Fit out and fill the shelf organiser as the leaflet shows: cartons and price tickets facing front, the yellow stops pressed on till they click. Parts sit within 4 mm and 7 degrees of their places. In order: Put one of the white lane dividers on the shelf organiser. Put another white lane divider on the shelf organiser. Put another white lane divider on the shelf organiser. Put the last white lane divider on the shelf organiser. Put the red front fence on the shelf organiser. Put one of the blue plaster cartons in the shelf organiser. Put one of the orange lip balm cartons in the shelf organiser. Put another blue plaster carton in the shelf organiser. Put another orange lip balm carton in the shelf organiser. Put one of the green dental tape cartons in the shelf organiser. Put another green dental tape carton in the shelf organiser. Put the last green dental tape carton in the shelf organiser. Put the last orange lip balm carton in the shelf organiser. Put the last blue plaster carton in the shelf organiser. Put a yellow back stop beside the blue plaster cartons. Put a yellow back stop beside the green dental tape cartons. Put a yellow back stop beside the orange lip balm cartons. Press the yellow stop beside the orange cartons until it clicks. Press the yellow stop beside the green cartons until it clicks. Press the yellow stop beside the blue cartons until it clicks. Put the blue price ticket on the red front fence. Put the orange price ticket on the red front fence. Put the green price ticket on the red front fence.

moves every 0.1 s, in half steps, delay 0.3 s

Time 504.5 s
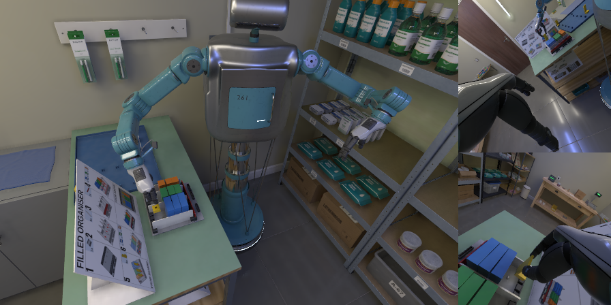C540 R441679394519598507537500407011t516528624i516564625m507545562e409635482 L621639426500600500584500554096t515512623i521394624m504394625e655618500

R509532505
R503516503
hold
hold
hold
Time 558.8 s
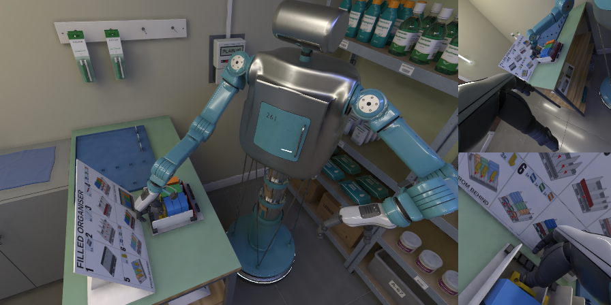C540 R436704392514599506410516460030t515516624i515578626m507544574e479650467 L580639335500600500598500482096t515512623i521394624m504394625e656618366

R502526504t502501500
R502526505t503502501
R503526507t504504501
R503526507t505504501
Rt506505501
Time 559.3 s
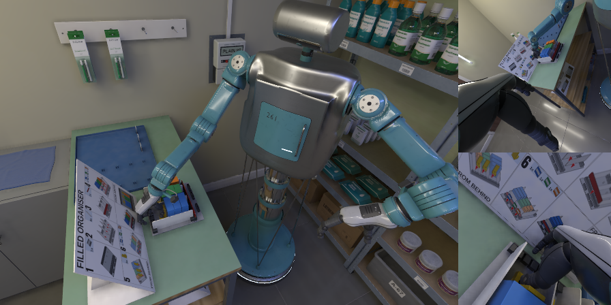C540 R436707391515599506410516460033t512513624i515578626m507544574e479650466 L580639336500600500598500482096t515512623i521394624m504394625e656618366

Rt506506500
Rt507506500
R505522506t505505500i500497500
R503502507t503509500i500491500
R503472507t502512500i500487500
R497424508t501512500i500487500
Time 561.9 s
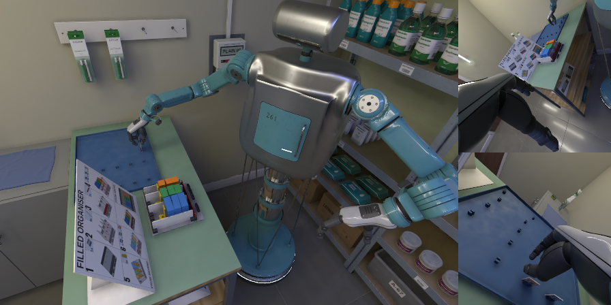C540 R397692495501600500406501467005t515532624i516560625m506544575e480635541 L580639335500600500598500482096t515512623i521394624m504394625e656618366

R478522558
R489516529501502502500
hold
hold
hold
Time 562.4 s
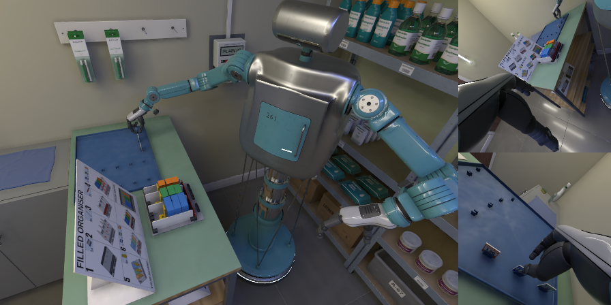C540 R387695522497600499405497469005t515532624i516560625m506544575e479630544 L580639335500600500598500482096t515512623i521394624m504394625e656618366

hold
hold
R501502497
hold
hold
hold
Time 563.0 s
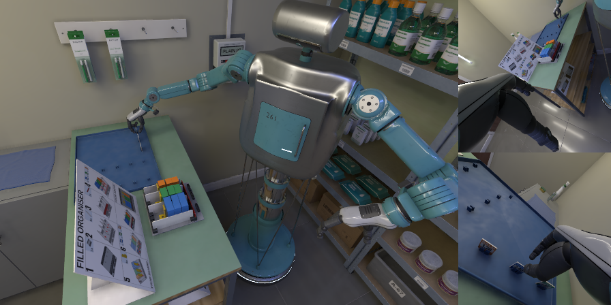C540 R386696523497600499405497469005t515532624i516560625m506544575e479630544 L580639335500600500598500482096t515512623i521394624m504394625e656618366

R501518502500496500500
R501536502500494500500
R499542503500496500500
R498536501
R500522500
hold
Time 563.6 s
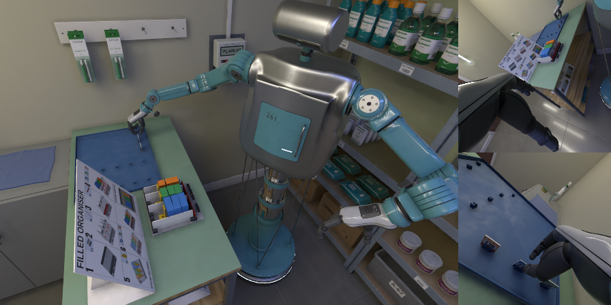C540 R387700523497600499406497467005t515532624i516560625m506544575e478632542 L580639335500600500598500482096t515512623i521394624m504394625e656618366

hold
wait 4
R498498501
hold
hold
hold
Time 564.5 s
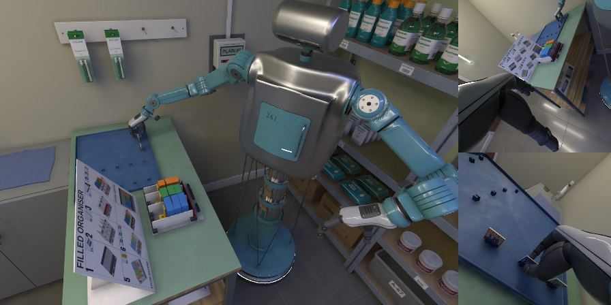C540 R386705523497600499406497467005t515532624i516560625m506544575e477634539 L580639335500600500598500482096t515512623i521394624m504394625e656618366

Rt500504500i500496500
hold
Rt500504500i500496500
Rt500504500i501496500
Ri501496500
Rt500504500i501496500
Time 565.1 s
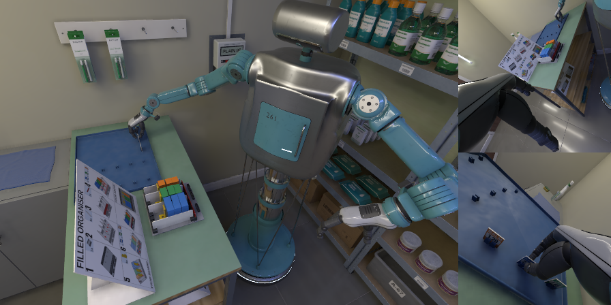C540 R386705523497600499406497467000t515535624i516557625m506544575e477633539 L580639335500600500598500482096t515512623i521394624m504394625e656618366

Rt500504500i500496500
Rt500502500
Rt500502499i500496498m500500499
Rt500506497i501493496m500500497
Rt501510496i502490496
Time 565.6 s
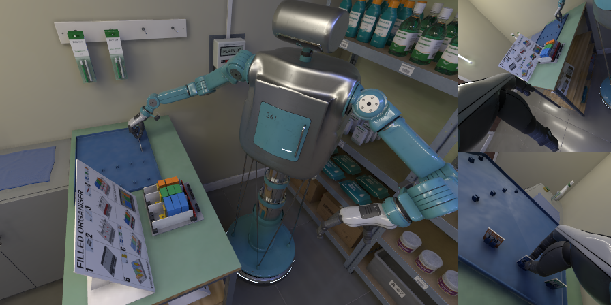C540 R386705523497600499406497467000t515539625i517554626m506544575e477633539 L580639335500600500598500482096t515512623i521394624m504394625e656618366

Ri502492497m500500497
Rm500500497
Rm500500497
Rm500500497
Rm500500497
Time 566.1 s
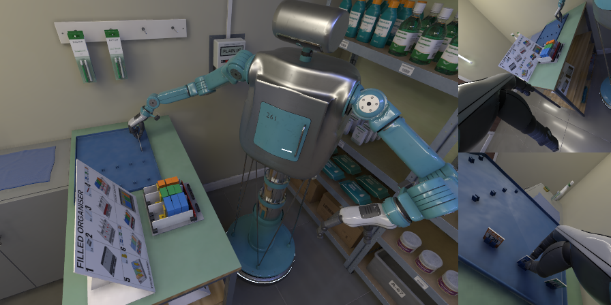C540 R386705523497600499406497467000t515540624i517552625m506544571e477633539 L580639335500600500598500482096t515512623i521394624m504394625e656618366

hold
R502490499m500500497
R502470499
R509450485m501500497
R526434460501500497500
R546436431502500495500
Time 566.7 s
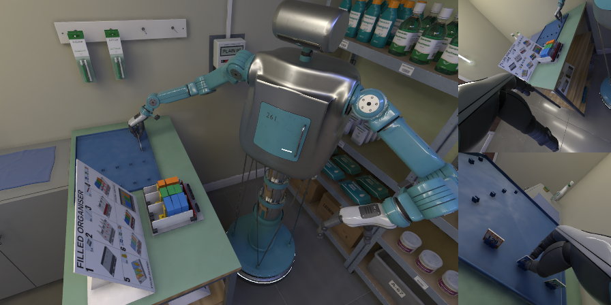C540 R386703523497600499406497467000t516540624i518552625m506544566e477633540 L580639335500600500598500482096t515512623i521394624m504394625e656618366

R560452409502500495500i500491496m500501499
R568468397500500496500
R572478393500500496500
R574484392500500496500
R577486393500500496500
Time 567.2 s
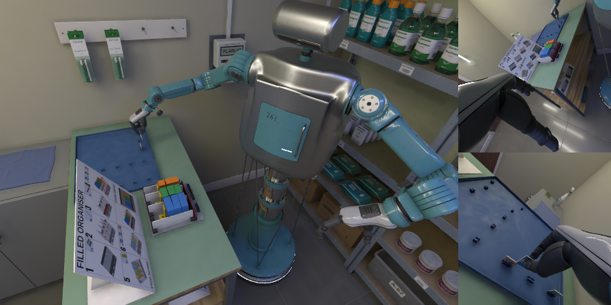C540 R397689507499600500406499467000t515540624i517552625m507544563e483630547 L580639335500600500598500482096t515512623i521394624m504394625e656618366

R578486395500500496500
R580486396e490526469
R581488398
R582488399499500498500
R584488399
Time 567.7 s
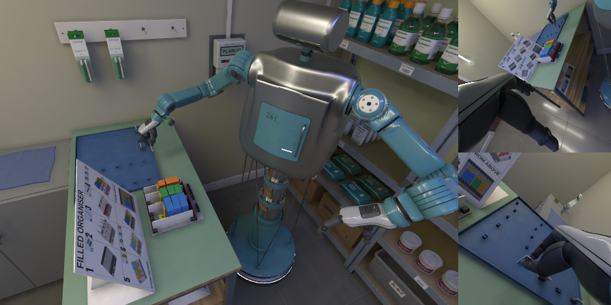C540 R417684478502600501406502467000t515540624i517552625m507545563e486637543 L580639335500600500598500482096t515512623i521394624m504394625e656618366

R585486400
R587486401500502500500
R588488403
R589488405498500501500
R591488406499500503500
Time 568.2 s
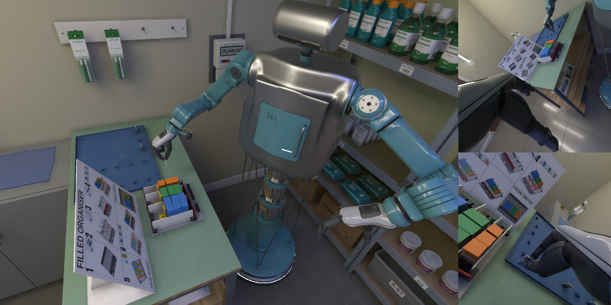C540 R440681450502600501405503468000t515540624i517552625m507545563e483647529 L580639335500600500598500482096t515512623i521394624m504394625e656618366

R594494407499500503500
R595506409497500503500e534526406
R587528417497500503500
R574556431497500503500
R551570453499498503500
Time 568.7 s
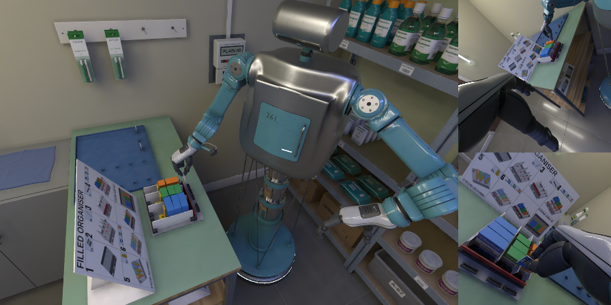C540 R464678425500600500405500469000t515540624i517552625m507545563e488659502 L580639335500600500598500482096t515512623i521394624m504394625e656618366

R525566478
R508546494
R503522501
R501506502
hold
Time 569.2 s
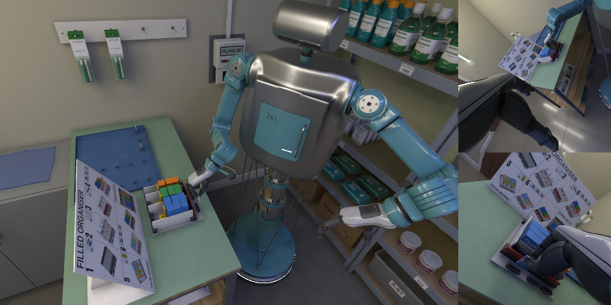C540 R478693411497600500405497469000t515540624i517552625m507545563e498663490 L580639335500600500598500482096t515512623i521394624m504394625e656618366

hold
R499502498501502502500
R499508498502502505500
R498510496505500506500
R498510496507500506500
R499512498507502506500
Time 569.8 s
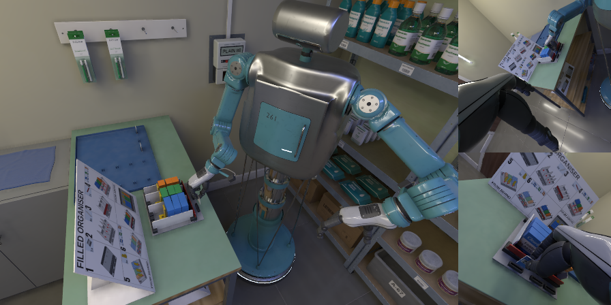C540 R478694411497600499405497469000t515540624i517552625m507545563e499663491 L580639335500600500598500482096t515512623i521394624m504394625e656618366

R499512498505502506500
R500510496505500506500
R500510496505500506500
R499510498505500506500e495498489
R499512498507500506500
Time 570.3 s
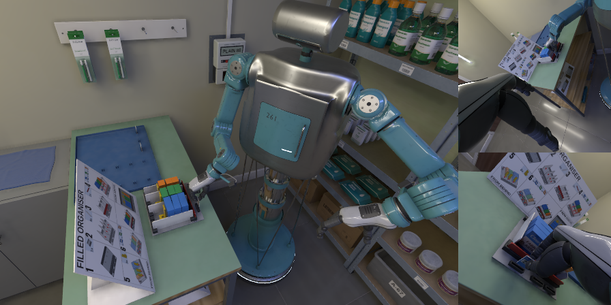C540 R478697411491599505405493470000t515540624i517552625m507545563e499663488 L580639335500600500598500482096t515512623i521394624m504394625e656618366

R498512496
R502510495
R503510497
R500512500492502497500
R499512503486502493500
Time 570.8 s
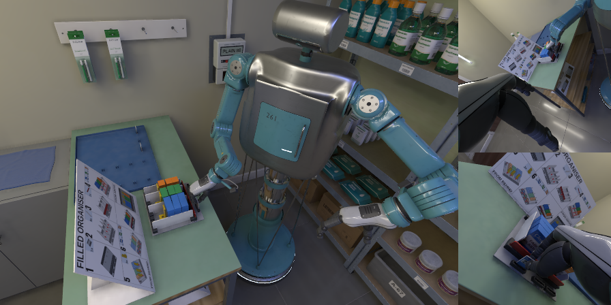C540 R477700410486599510405490469000t515540624i517552625m507545563e499663486 L580639335500600500598500482096t515512623i521394624m504394625e656618366

R496510506484500494500
R497510508486498493500
R498506505489500494500
hold
hold
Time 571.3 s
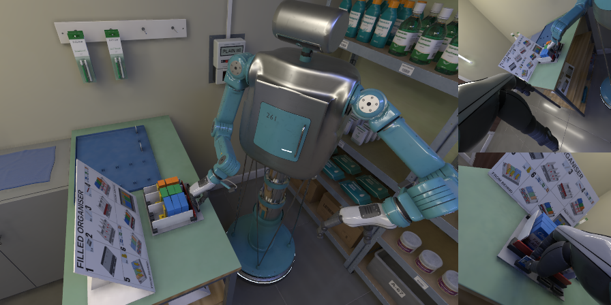C540 R477703410489599502405490471000t515540624i517552625m507545563e500663489 L580639335500600500598500482096t515512623i521394624m504394625e656618366

R500500500t502508497i501492497
Rt501504499i501496499
Rt500499500i500501500
hold
Rt500498500i500501500
